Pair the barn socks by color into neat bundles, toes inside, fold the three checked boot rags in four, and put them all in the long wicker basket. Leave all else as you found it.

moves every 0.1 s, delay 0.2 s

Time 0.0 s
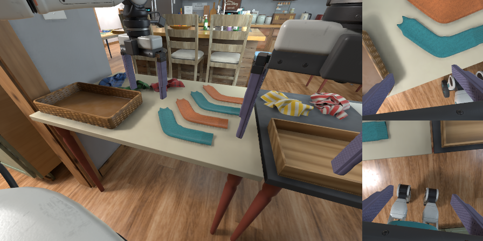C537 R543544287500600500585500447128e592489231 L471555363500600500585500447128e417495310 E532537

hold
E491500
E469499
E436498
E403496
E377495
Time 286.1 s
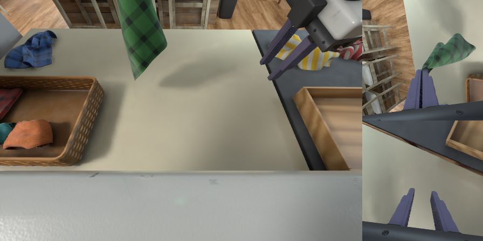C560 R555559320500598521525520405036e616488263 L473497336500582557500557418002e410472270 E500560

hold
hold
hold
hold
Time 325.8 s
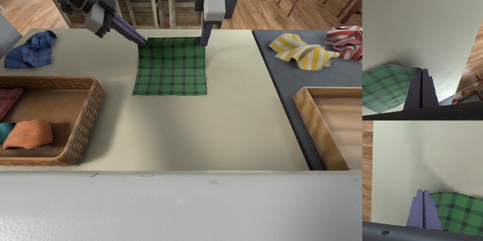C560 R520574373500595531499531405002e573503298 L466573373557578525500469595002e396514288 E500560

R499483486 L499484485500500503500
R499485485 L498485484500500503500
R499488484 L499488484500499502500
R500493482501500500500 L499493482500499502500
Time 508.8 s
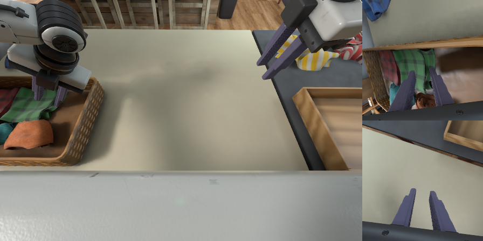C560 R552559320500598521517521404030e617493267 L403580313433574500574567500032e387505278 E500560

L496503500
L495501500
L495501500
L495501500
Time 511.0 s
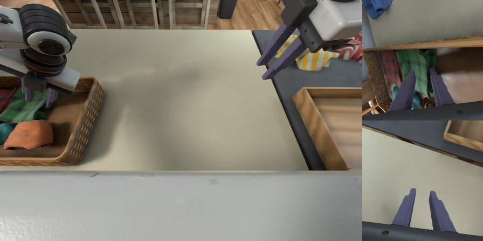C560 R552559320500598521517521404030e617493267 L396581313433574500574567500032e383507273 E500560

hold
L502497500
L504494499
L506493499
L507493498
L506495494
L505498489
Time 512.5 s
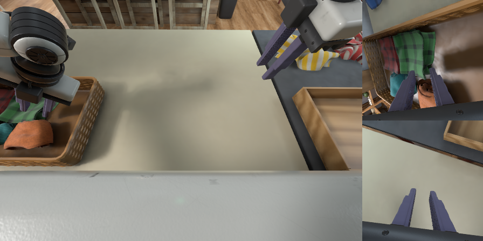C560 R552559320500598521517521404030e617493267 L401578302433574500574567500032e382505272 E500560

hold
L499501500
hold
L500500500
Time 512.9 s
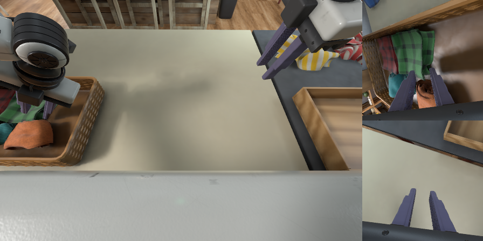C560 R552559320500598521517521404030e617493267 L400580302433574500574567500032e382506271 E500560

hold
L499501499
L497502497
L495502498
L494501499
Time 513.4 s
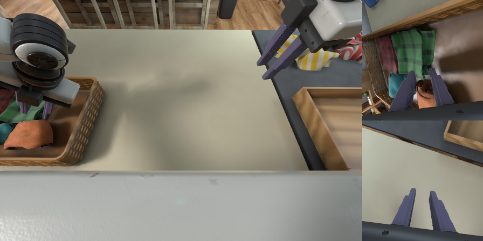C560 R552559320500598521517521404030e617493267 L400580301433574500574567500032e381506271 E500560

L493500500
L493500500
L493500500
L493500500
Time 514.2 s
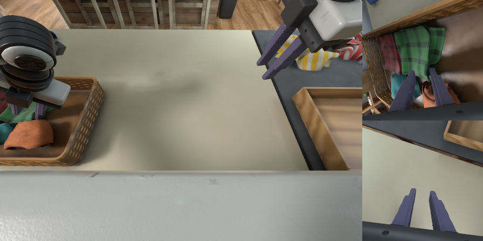C560 R552559320500598521517521404030e617493267 L394580301433574500574567500032e377507266 E500560

hold
L500500500500500500495
L501501500500500500490
L502502500
L503502500500500500486
L504502500
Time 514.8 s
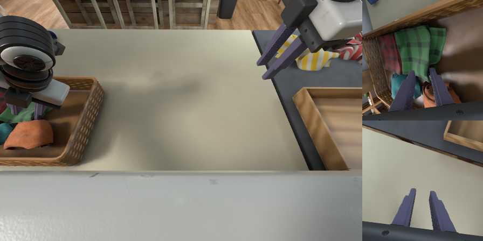C560 R552559320500598521517521404030e617493267 L394581301433574500574567500022e378508267 E500560

L504502500500500500495
L503502500
L503502500500500500494
L503503500500500500494
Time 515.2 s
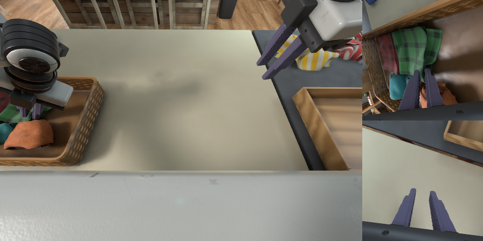C560 R552559320500598521517521404030e617493267 L396581301433574500574567500011e379508268 E500560

hold
L501501500
hold
L501496500
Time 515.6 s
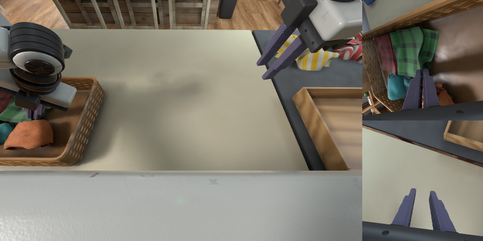C560 R552559320500598521517521404030e617493267 L397582301432574500574568500004e379508269 E500560

L502492499
L503489498
L503488498
L502488498
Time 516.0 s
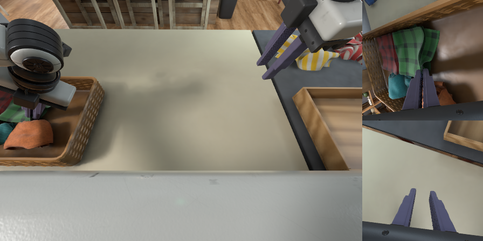C560 R552559320500598521517521404030e617493267 L398580301433574500574567500004e379507269 E500560

L502490499
hold
L500499500e501496500
hold
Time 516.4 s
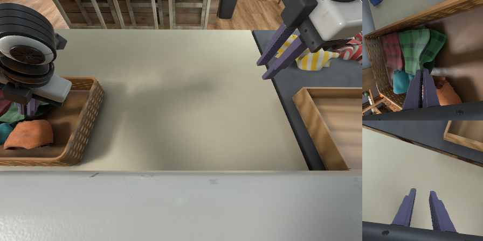C560 R552559320500598521517521404030e617493267 L399576300433574500574567500004e379505268 E500560

hold
hold
L499499500500500500505
L498498499500500500510
L497498499
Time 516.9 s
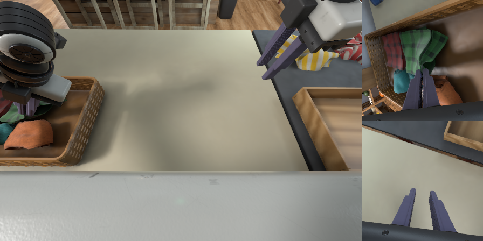C560 R552559320500598521517521404030e617493267 L399576300433574500574567500004e380505268 E500560

L497498499
L497498498
L497499498
L498500499
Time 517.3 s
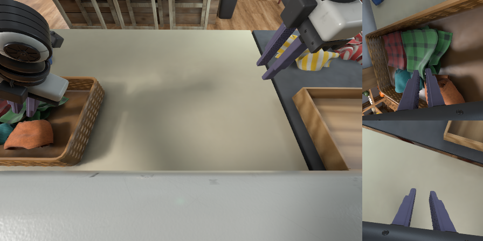C560 R552559320500598521517521404030e617493267 L397575300433574500574567500014e378505266 E500560

hold
hold
L504497502500500500504
L509494505500500500508
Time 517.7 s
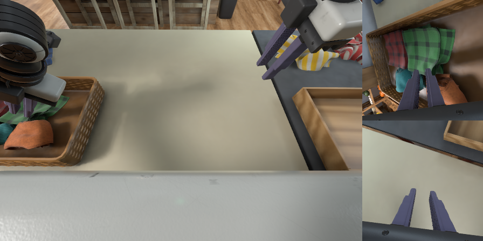C560 R552559320500598521517521404030e617493267 L397575299433574500574567500014e378505266 E500560

L513493507
L516494509500500500507e515488513
L518498511500500498500e517487513
L520501513500500497503
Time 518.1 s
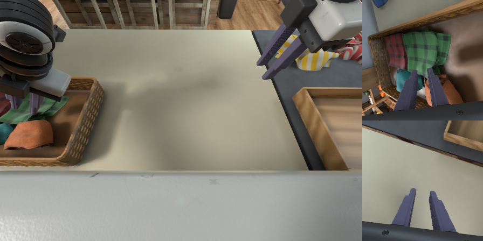C560 R552559320500598521517521404030e617493267 L402572302433574500574567500024e383501270 E500560

L522502515500500497500
L523503515500500497503e519494516
L520503513500500497500e515492511
L514502510500500497500
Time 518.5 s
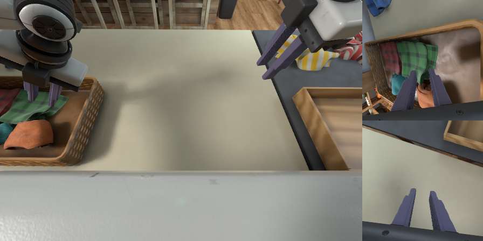C560 R552559320500598521517521404030e617493267 L411573308436577499577564500030e391498277 E500560

L508501506
hold
L500500500
hold
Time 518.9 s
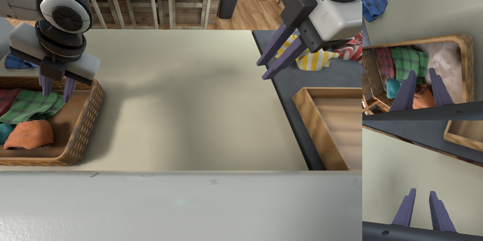C560 R552559320500598521517521404030e617493267 L416573311438578499578562500030e394497280 E500560

hold
hold
L499499500503493497503
L498499500505486494505
L497498501505484494500
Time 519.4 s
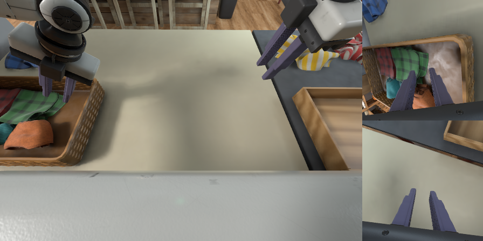C560 R552559320500598521517521404030e617493267 L415573311438579499579562501030e393498279 E500560

L497497501505484494507
L496497501506484494500
L496498501506484494503
L496498500506484494500
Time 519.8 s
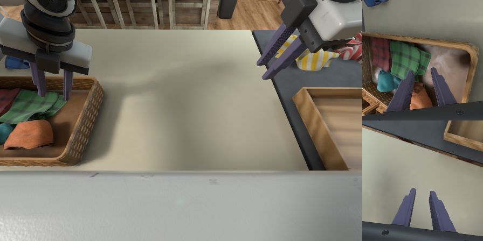C560 R552559320500598521517521404030e617493267 L414572311447584492581553526037e388499275 E500560

L496498500506484494500
L497499500506484494500
L497501501505483494500e491502490
L496501501506483494500
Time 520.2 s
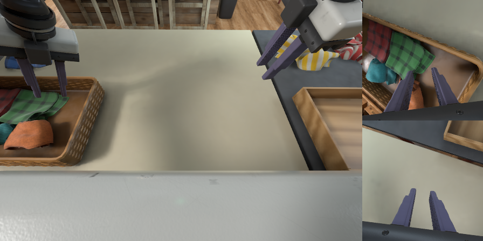C560 R552559320500598521517521404030e617493267 L412571312458590488576542550040e383501271 E500560

L496501500506483494503
L496502500506483493500
L497502500506484493504
L497502500506484494500
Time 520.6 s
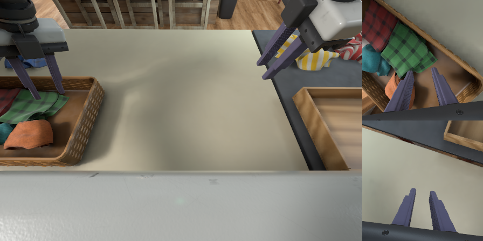C560 R552559320500598521517521404030e617493267 L411572312470595487563530571040e379503266 E500560

L497502500506483494504
L497502500506483494500
L497502500506483494500
L497502500506483493500e490507483
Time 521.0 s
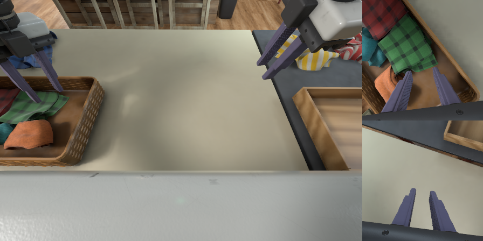C560 R552559320500598521517521404030e617493267 L409572312483598490545517588045e374507259 E500560

L498502500506483493500
L498502500506483494500
L498501500505484494503
L499500500503491496500
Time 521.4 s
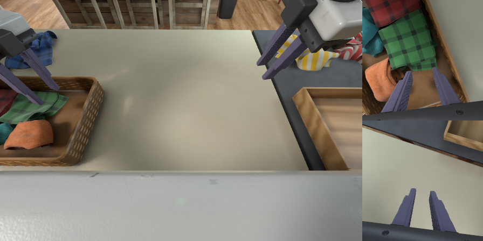C560 R552559320500598521517521404030e617493267 L408573312495600496522505597045e369511252 E500560

L500500500501497499500
hold
hold
hold
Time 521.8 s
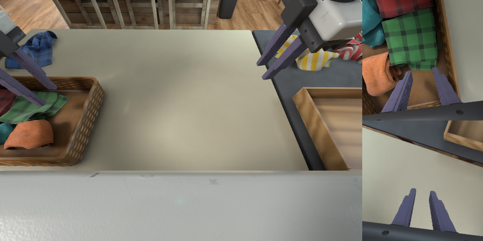C560 R552559320500598521517521404030e617493267 L408573312500600500510500600045e368512249 E500560

hold
hold
hold
L499505500500503500500
L499509500500506500497
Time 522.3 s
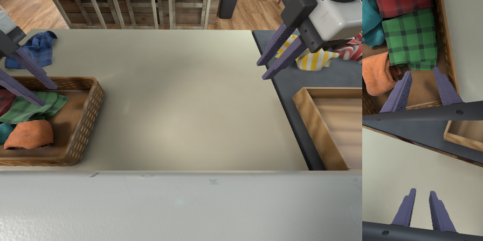C560 R552559320500598521517521404030e617493267 L408574312500600499510501600048e368512249 E500560

L499513500500507500500
L499515500500507500500
L499515500500507500500
L499514500500506500500
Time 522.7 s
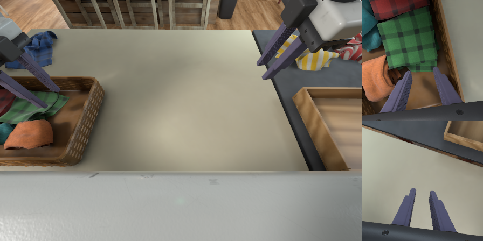C560 R552559320500598521517521404030e617493267 L408578312499600499518501598045e368514249 E500560

L500513500500504500500
L500511500
L500508500
L500507500
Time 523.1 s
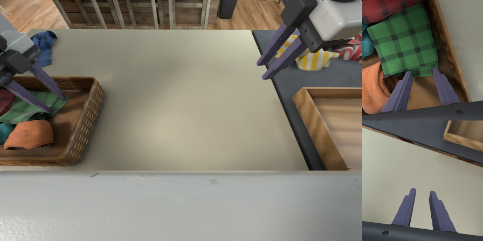C560 R552559320500598521517521404030e617493267 L407584312499600499526501597045e367516249 E500560

L500504500500500500497
L500502500500500500508
L500502500500500500492
hold
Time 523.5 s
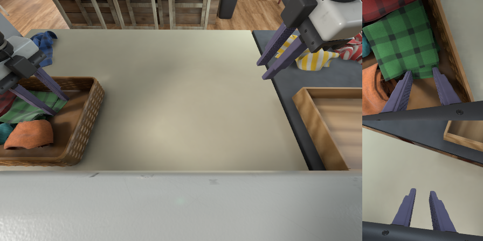C560 R552559321500598521517521404030e617493267 L407586312499600499526501597045e367516249 E500560

hold
hold
L500502500500500499495
hold
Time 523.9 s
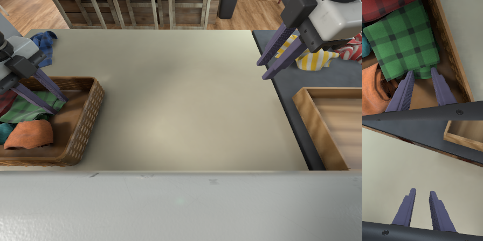C560 R552559320500598521517521404030e617493267 L407586312499600499526501597038e367516249 E500560

hold
L500502500500500500495
hold
L500502500500500500494
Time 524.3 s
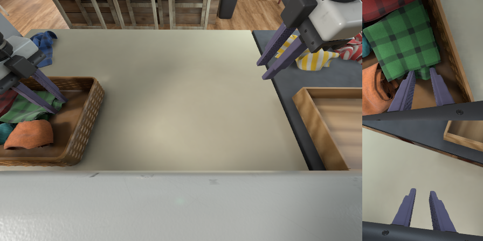C560 R552559320500598521517521404030e617493267 L407586312500600499526501597028e367516249 E500560

hold
L500502500500500500495
hold
L500502500500500500495
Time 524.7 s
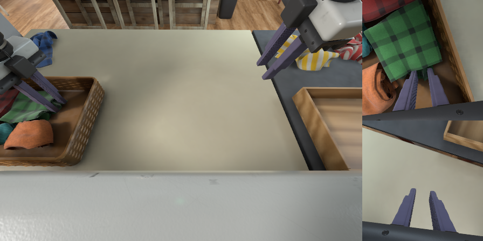C560 R552559320500598521517521404030e617493267 L407586312499600499526501597017e367516249 E500560

hold
L500502500500500500497
hold
L500502500500500499497
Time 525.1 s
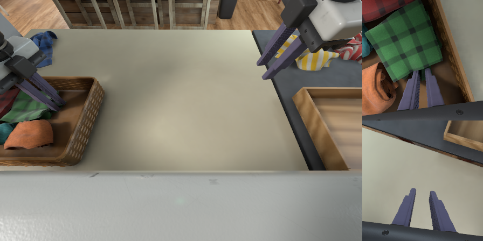C560 R552559320500598521517521404030e617493267 L407586312499600499526501597011e367516249 E500560

hold
L499502500500499500503
hold
L500502500500500500500
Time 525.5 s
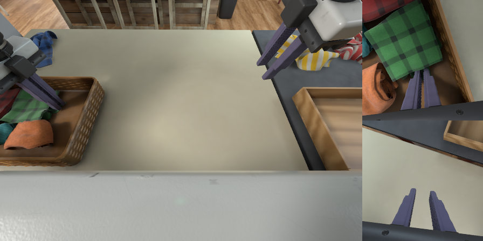C560 R552559320500598521517521404030e617493267 L407586312499600500526501597006e367516249 E500560

L500500500
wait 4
L500502500500500500503
L500502500500500500497
L500502500
hold
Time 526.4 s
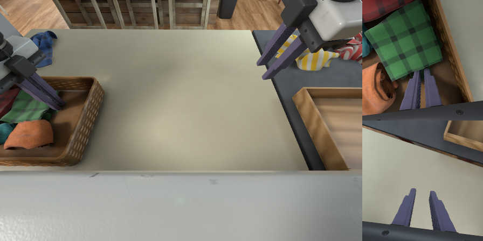C560 R552559320500598521517521404030e617493267 L407586312499600500526500597009e367516249 E500560

L499499501500500500504
L498495502
L498490503
L498488504
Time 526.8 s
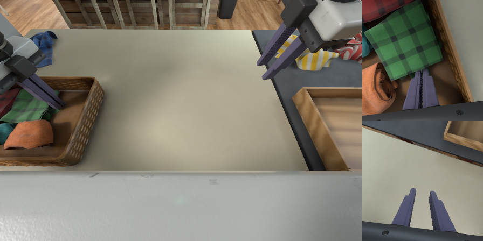C560 R552559320500598521517521404030e617493267 L407585312499600500526501597003e367516249 E500560

L497488504
L496488505
L495488505
L494488505
